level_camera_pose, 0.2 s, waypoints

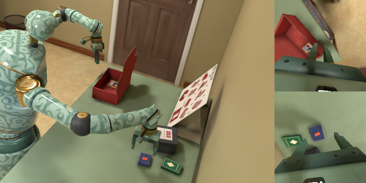R 179 988 897, 0 100 -2, -96 0 28, 90. L -109 933 1520, 12 98 -17, -31 20 93, 21. Base. Camera 1830, 9 59 80, 99 -15 0
R545747474500600498404500528090 L473733630512598483469520593021 B500500500

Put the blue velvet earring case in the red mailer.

B493474522
